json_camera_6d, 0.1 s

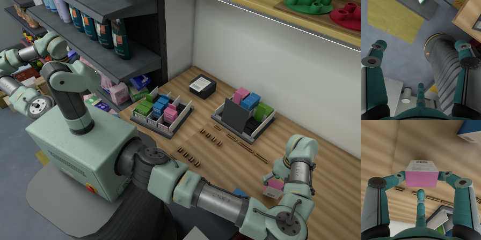R 378 244 887, -1 65 76, -62 -60 51, 54, tips 0 -39 147, 34 23 146, -22 13 144. L -508 -151 1089, -1 66 75, 97 -16 15, 142, tips 0 82 147, 71 -41 147, -71 -41 147. Base. Camera 929, 1 -66 -75
{"right": {"position": [0.378, 0.244, 0.887], "rotation": [-0.786, 0.465, -0.407, -0.618, -0.598, 0.511], "gripper": 0.054, "thumb": [0.000, -0.039, 0.147], "index": [0.034, 0.023, 0.146], "middle": [-0.022, 0.013, 0.144]}, "left": {"position": [-0.508, -0.151, 1.089], "rotation": [-0.224, -0.736, 0.639, 0.975, -0.165, 0.151], "gripper": 0.142, "thumb": [0.000, 0.082, 0.147], "index": [0.071, -0.041, 0.147], "middle": [-0.071, -0.041, 0.147]}, "base": [0.000, 0.000, 0.000]}

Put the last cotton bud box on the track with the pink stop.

{"right": {"position": [0.321, 0.215, 0.897], "rotation": [-0.539, 0.631, -0.557, -0.842, -0.413, 0.347], "gripper": 0.039, "thumb": [0.000, -0.029, 0.145], "index": [0.024, 0.011, 0.143], "middle": [-0.022, 0.013, 0.144]}, "left": {"position": [-0.508, -0.151, 1.089], "rotation": [-0.224, -0.735, 0.640, 0.975, -0.165, 0.151], "gripper": 0.142, "thumb": [0.000, 0.082, 0.147], "index": [0.071, -0.041, 0.147], "middle": [-0.071, -0.041, 0.147]}, "base": [0.000, 0.000, 0.000]}
